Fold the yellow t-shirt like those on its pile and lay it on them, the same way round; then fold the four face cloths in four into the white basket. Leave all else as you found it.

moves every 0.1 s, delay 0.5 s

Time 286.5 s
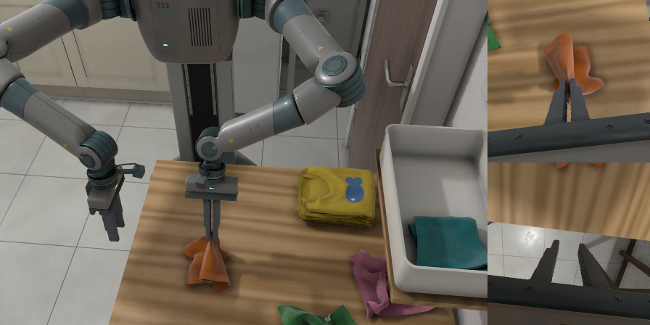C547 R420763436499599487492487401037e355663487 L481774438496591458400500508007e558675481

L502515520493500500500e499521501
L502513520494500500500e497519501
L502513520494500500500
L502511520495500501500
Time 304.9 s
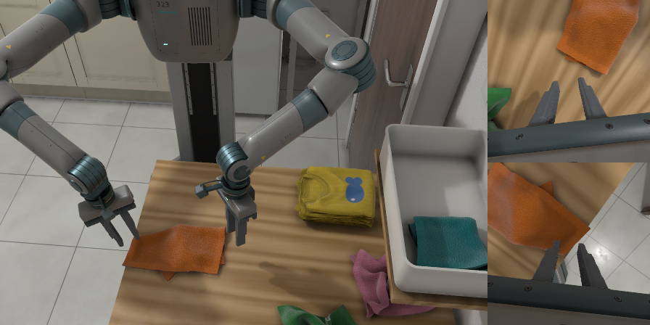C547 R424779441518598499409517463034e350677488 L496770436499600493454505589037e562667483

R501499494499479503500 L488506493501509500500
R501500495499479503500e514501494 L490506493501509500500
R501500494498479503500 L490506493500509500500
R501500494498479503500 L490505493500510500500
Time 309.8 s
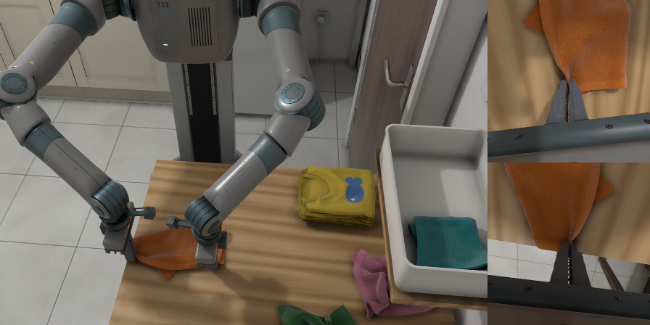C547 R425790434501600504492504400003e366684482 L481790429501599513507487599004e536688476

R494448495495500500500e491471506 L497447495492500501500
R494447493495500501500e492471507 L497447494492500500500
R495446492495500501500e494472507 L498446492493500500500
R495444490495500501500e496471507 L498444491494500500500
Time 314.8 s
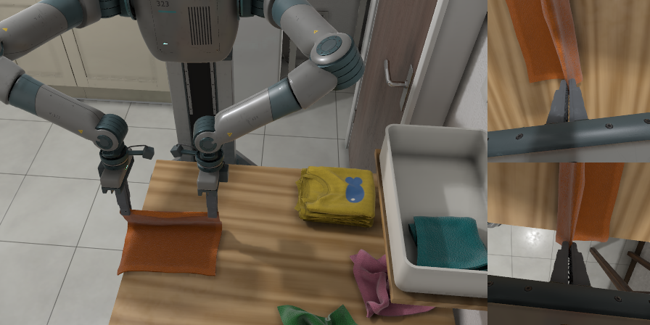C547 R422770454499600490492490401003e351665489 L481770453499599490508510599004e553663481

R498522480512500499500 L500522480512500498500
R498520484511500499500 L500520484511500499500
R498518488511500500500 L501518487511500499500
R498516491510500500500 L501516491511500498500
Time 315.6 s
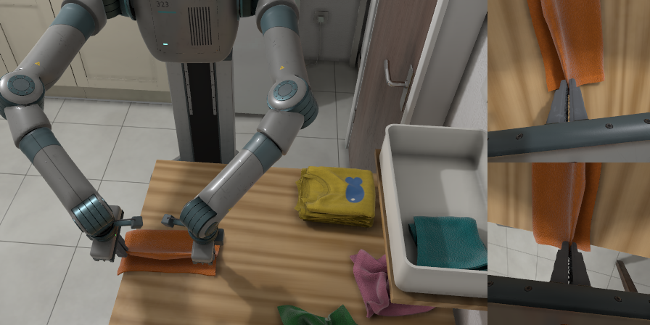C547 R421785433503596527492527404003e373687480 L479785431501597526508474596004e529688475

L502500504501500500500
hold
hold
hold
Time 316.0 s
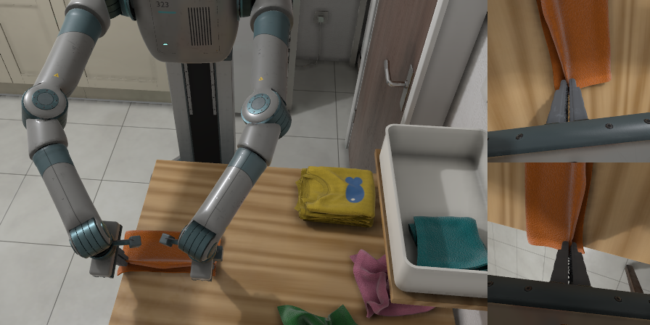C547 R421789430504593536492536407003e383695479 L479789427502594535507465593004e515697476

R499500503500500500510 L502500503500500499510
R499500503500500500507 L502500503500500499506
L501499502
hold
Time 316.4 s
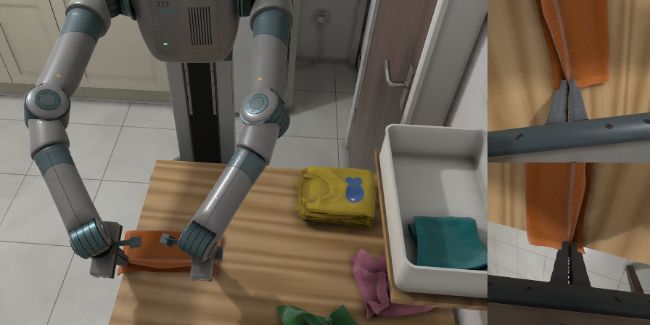C547 R421789430504593536492536407003e384695479 L479789428502594535507465593004e515698476

hold
hold
R501499501500500500510 L501499502500500500510
hold
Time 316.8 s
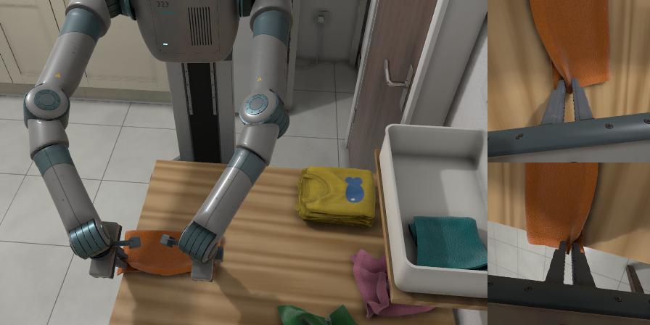C547 R420789430504593536492536407010e384695479 L480789428503593536507464593014e515698476

R500498498499500500510 L500498500499500501511
R500497496497500501500 L500497497497500501500
R499494493495500501500 L500495494495500501500
R499492491494500501500 L500493492494500501500
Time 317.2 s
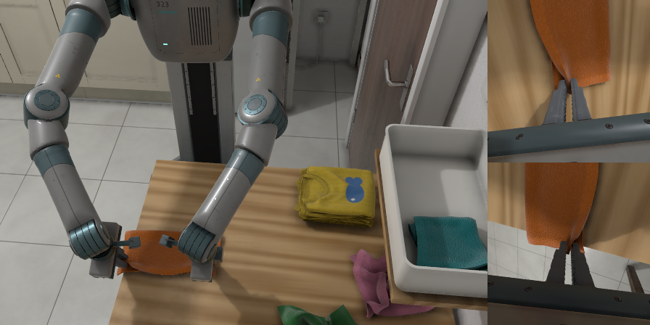C547 R420789430504593536492536407010e384695479 L479789428503593536507464593010e514698476

R498488490492500501505e495487498 L500488491492500500505
R497482491491500501500e487479500 L500483491490500501500e517478495
R496476493489500501503 L502477492489500501500
R495473495488500501500 L503473495488500501500
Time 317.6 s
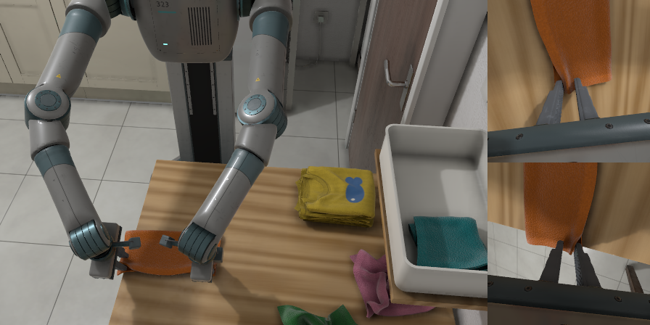C547 R420789429504593535492536407022e384696479 L479789427502594535507465593023e514698476

R495477499490503499500 L505474497489500501505
R494484501495510496500 L507478500492500501500
R493491504499516493504 L510483502495500501500
R491495505502519491500 L514486503497500501500
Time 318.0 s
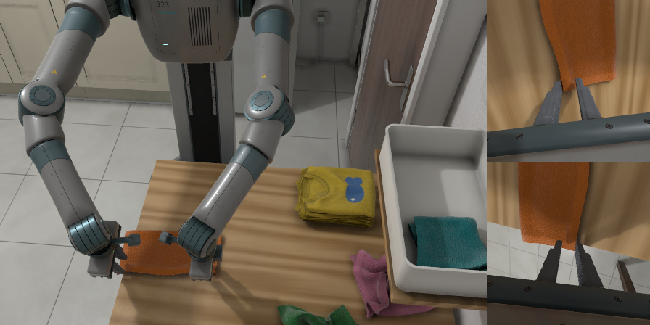C547 R420786426502596528492528404027e381691478 L479787423502596527508473596028e519693475

R490497507502521490500 L518488504497500501505
R490497509503521490500e470505513 L522489505497500501500
R490497511503521490504 L525489506497500500500
R490497512503521490500 L527490508497500500500
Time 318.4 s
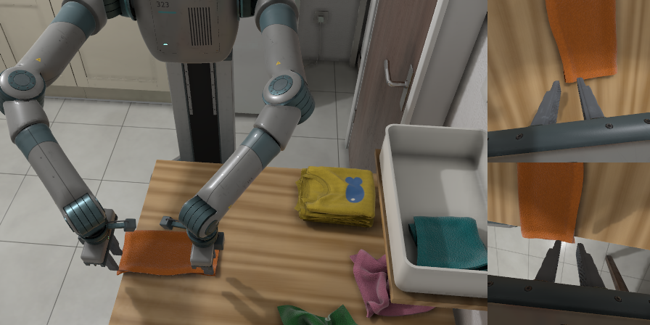C547 R418779425503599517489517402030e371682480 L480779422502599515508485599033e529682475

R490498511502521490500 L528492508497500500505e526488506
R491498511502521490500 L529492508
R493498511503521490504e470506518 L529492507497500501500
R495498510503521490500 L528492507
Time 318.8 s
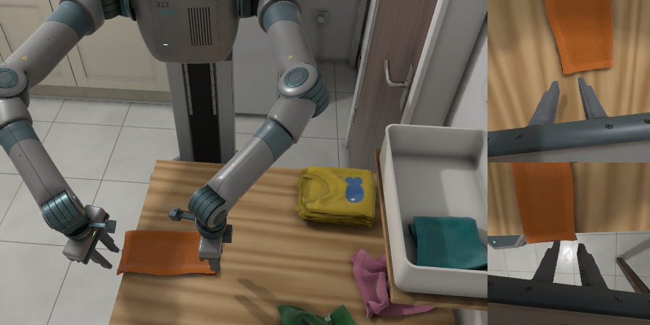C547 R415778426517597516469521407034e361683484 L485775422501599511508489599038e538678476

R498498510504521489500 L527492507497500500506
R500499509506520489500 L526493506498500500500
R501500508509519488500 L525492506
R502501508510518488500 L525492505499500500500
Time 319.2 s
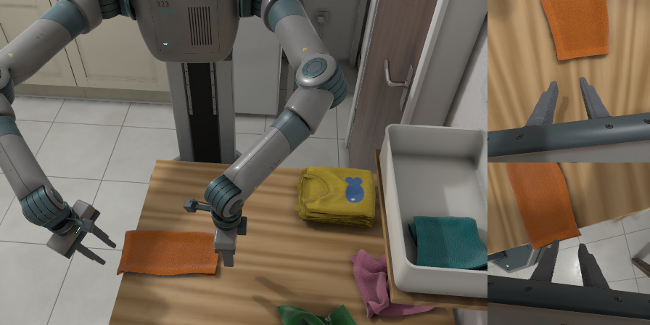C547 R412777429531594513451528417038e349684489 L494772425501600508508492599043e548673478

R501503508511518488504 L525493505499500500506
R502504508511518488500 L525493506499500500500
R502505508511518488500 L525493506499500500500e518494509
R503505509511518487500 L524493506499500500500
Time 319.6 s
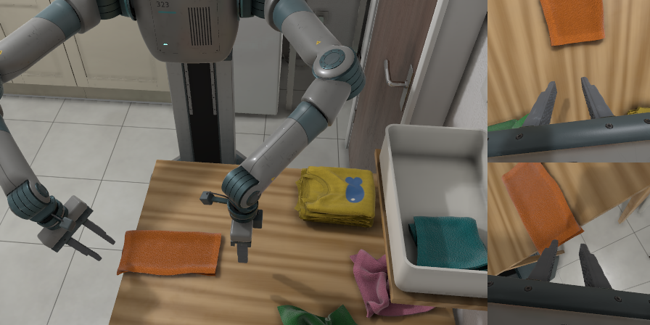C547 R410777432545589508437538432042e339686495 L503770427500600505508495600049e557670481

R503506509510518487500e489518513 L525493505498500500506
R502507509510518488500e489518514 L525494506
R503508509511518488503e489518516 L526494506499500500503
R503508509511519488500e489523517 L526494505499500500500
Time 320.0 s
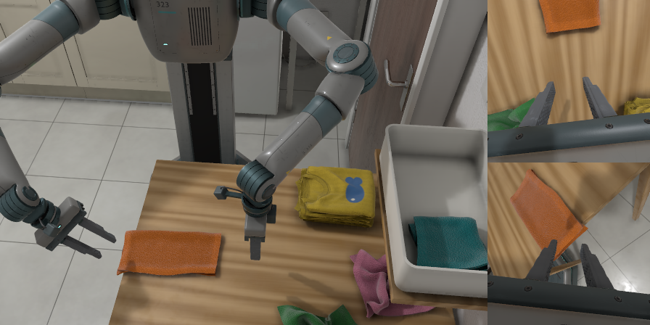C547 R411778434558581508431554451046e335692499 L511768428500600503508497600055e565668484

R504509509511519488500e489529520 L526495505499500500500
R503510509510518488500e489532523 L525495505
R503508507508515490500e492529520 L521496505499500500500
R502505505505510493500 L514497504
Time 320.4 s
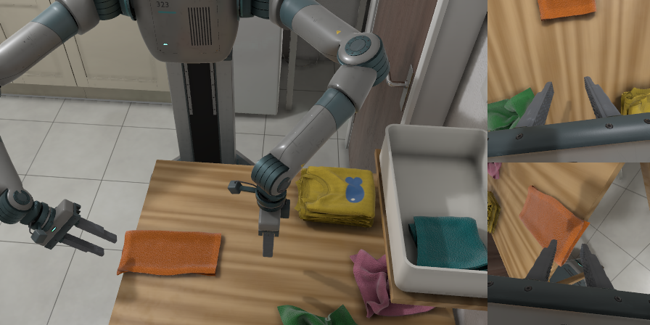C547 R412781437570572505432568473046e330697504 L519766430500600502508498600061e571666488

L507498502499500500503
L502499501
hold
R500499501
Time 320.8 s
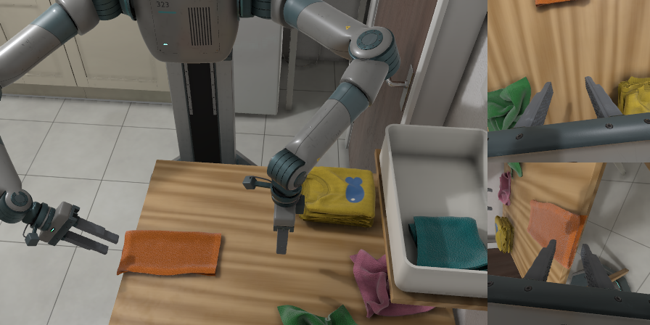C547 R413784439579562497438579496049e326705511 L527764431500600500508500600064e578665492

hold
hold
hold
hold
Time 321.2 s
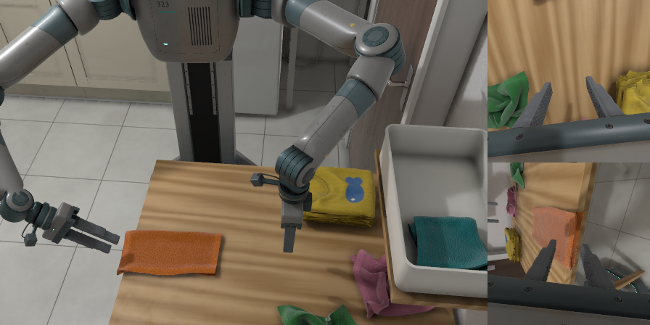C547 R413785440582557493443582505049e324710515 L530764432500600500508500600067e580665494

R501499501
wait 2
R507503501500499500500
R512507500500498500500
R516510500500497500500
R517510499500497500500
R515510500
R514509500
R512508500
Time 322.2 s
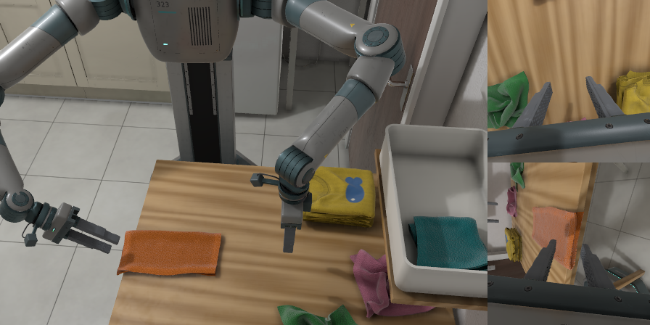C547 R414785440582557493443582505049e324710514 L530764432500600500508500600067e580665494

R511506500
hold
R504501500
hold
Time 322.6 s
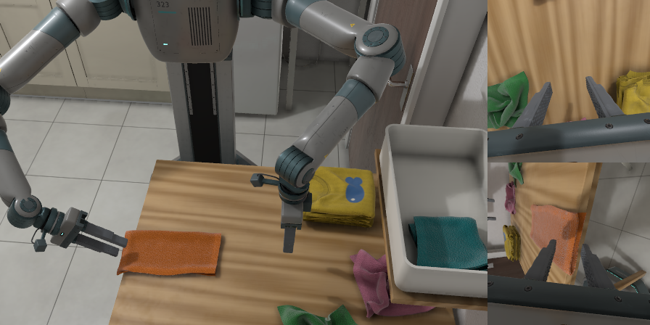C547 R419789440582557496443582503049e328713512 L530764432500600500508500600067e580665494

R500499501500500500489
R500499501
hold
hold
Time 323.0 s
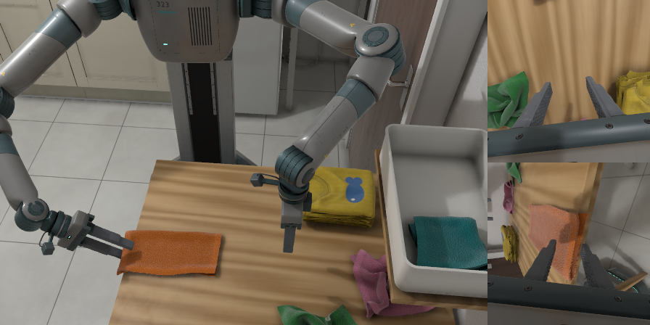C547 R422792440582557496443582503049e331715510 L530764432500600500508500600067e580665494

R500499501500500500487
hold
R500499501500500500488
hold
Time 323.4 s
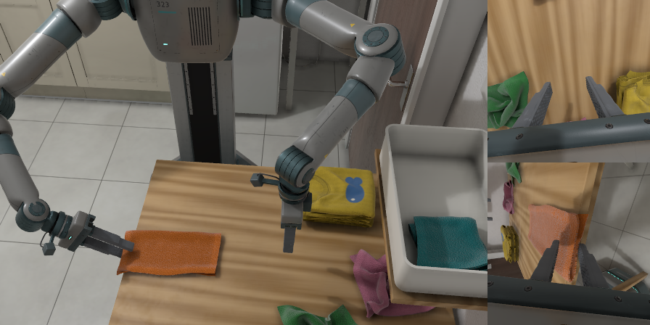C547 R423792440582557496443582503038e331715510 L530764432500600500508500600067e580665494

R500499501500500500494
R500499501500500500494
R500499501
hold
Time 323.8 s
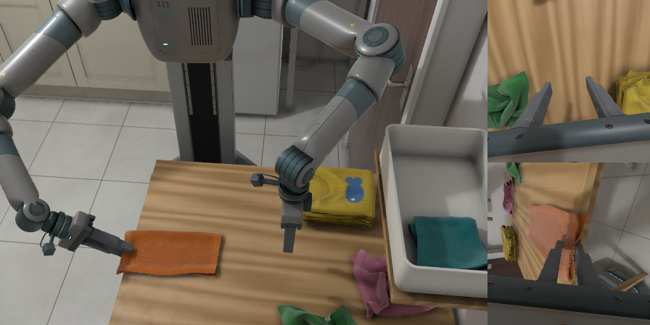C547 R422792440582557496443582503013e331715510 L530764432500600500508500600067e580665494

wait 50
R504491501500500505500
R509482501500500509500e501471486
R514474500500500512500e503458480
R517471500500500514500
R521468500501499517500
R525466499501499519500
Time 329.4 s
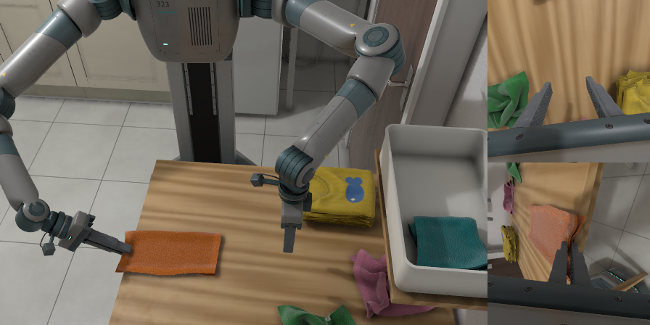C547 R423792440582557496443582503006e331715510 L530764432500600500508500600067e580665494

R529465499502500521500
R532468499502500522500
R534473499501500523500e557434461
R535478499501500524500e567438463
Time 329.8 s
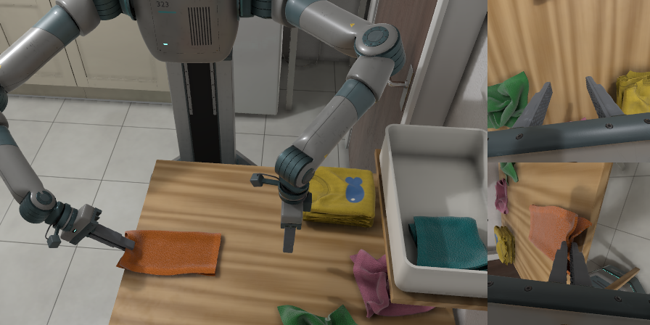C547 R426785440575566496434575503006e331704506 L530764432500600500508500600067e580664494

R535483499501500525500e576444466
R536488499501500525500
R536494499501500524500e581474474
R536499500501500523500e579487479
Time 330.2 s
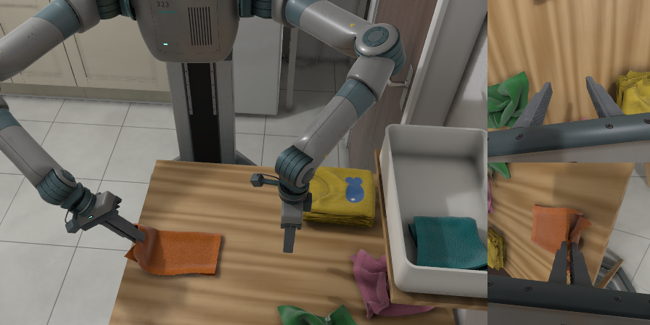C547 R435775439559580498420559504006e340684495 L530764432500600500508500600067e580664494

R534504500501500522500
R533508500501500522500
R532511500501500521500e578513490
R530514500501500520500e575523493
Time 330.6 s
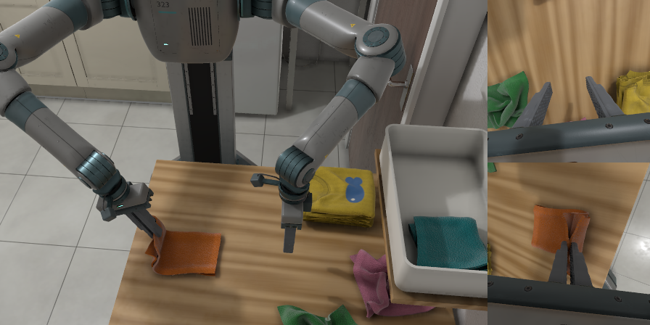C547 R446769439536593499407536504006e362664484 L530764432500600500508500600067e580665494

R528517500501500519500e571530497
R524519501500500518500e568533500
R517514501500500513500e549527502
Re526518502
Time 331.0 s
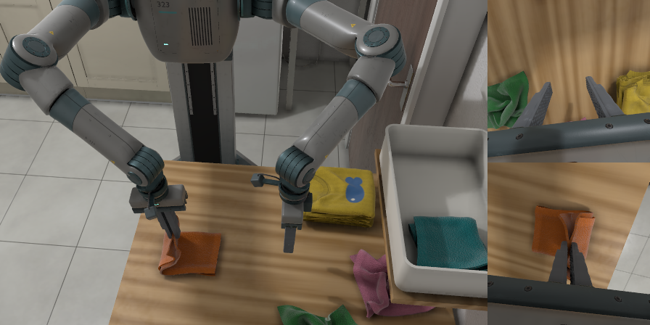C547 R458770438511599500401511504006e388660478 L530764432500600500508500600067e580665494

hold
hold
R499499501
hold
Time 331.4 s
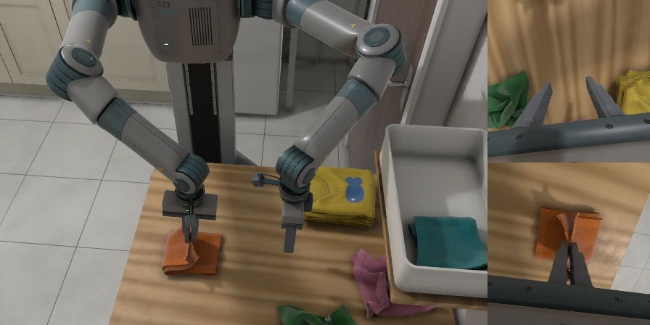C547 R467775438489599501401489504006e411667477 L531764432500600500508500600067e580664494

hold
hold
hold
hold
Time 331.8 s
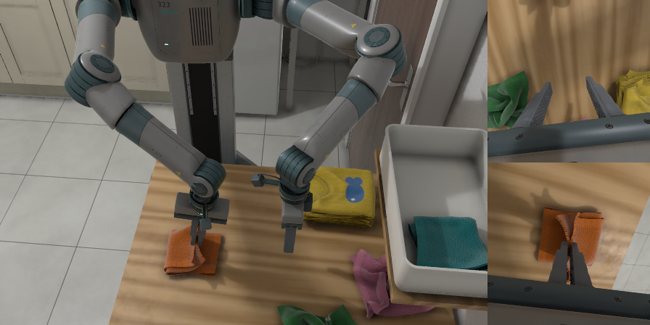C547 R470778438483599501402483504006e417671477 L530764432500600500508500600067e580664494

hold
hold
hold
hold
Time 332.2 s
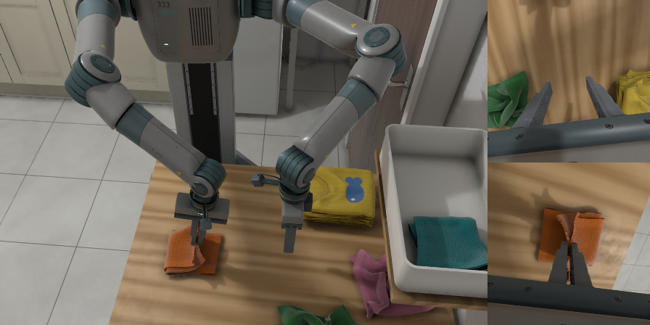C547 R470778438483599501402483504006e417671477 L531764432500600500508500600067e580664494

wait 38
R506505501500500502500e511517501
R513510501500500503500e518527502
R517515501500500504500e525536504 Le497501498
R517516500500500504500e525537505
R515517501500500504500
R513516501
R510513501499500502500
R508510501499500501505
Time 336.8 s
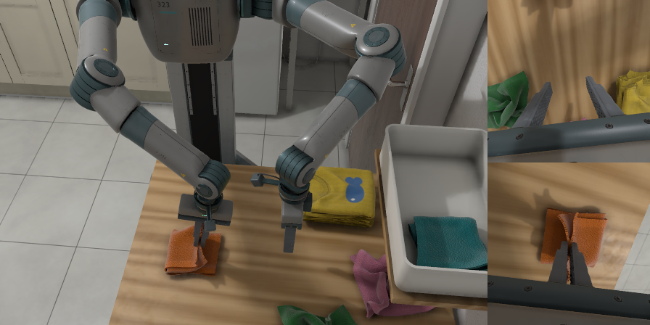C547 R472780438481598501402481504006e419674478 L530764432500600500508501600067e580665494

R505506501
R503503501500500501511
Re506511503
R501499501500500500500
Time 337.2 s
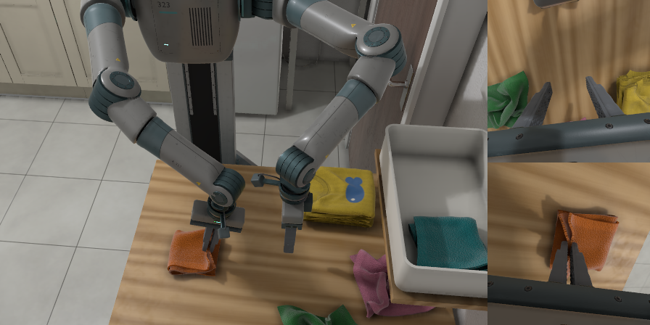C547 R478785438477597502403477504006e426684479 L531764432500600500508500600067e580664494

R503498501500500498500
R506496501499500496504
R509494501499500494500
R511491500499500493500
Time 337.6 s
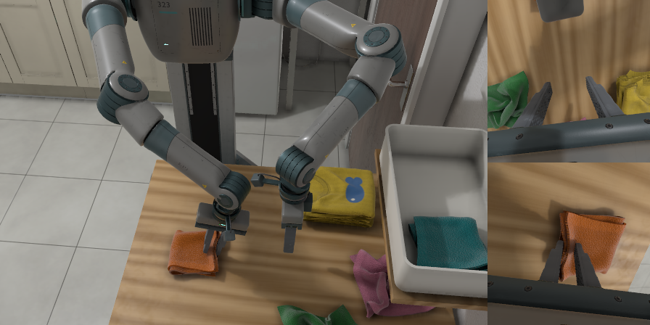C547 R480788438476597501403476504022e430687481 L531764432500600500508500600067e580664494

R509486500500500492500
R507481500500500491504
R505475500499500490500
R503473501499500490500
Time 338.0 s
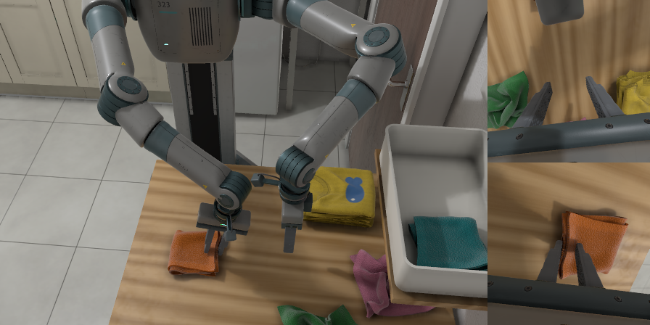C547 R481787437478598501403478505026e430689481 L531764432500600500508500600067e580664494

R501479501499500492500e481486496
hold
hold
hold
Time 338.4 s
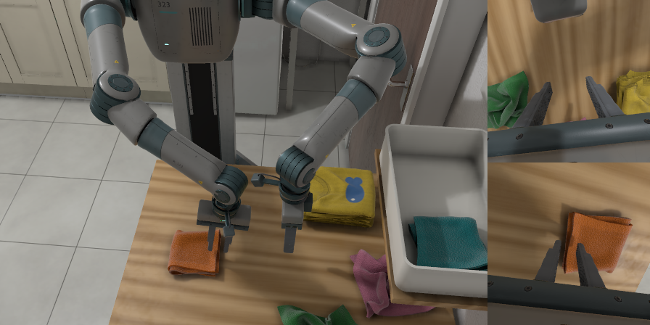C547 R484783437487599501401487504030e426686479 L531764432500600500508500600067e580664494

hold
hold
hold
hold
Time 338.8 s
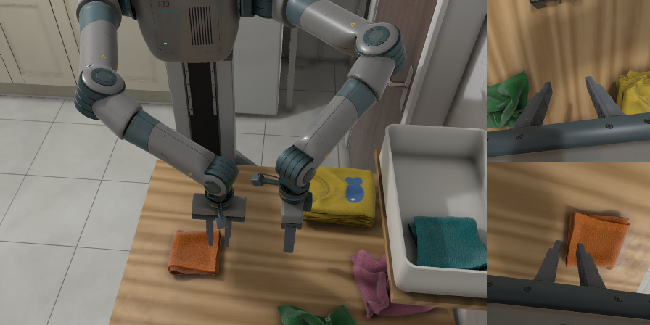C547 R485777437495600500400495504030e419681478 L530764432500600500508500600067e580664494

R497499502
hold
hold
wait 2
R495492501500494499500 L497499502
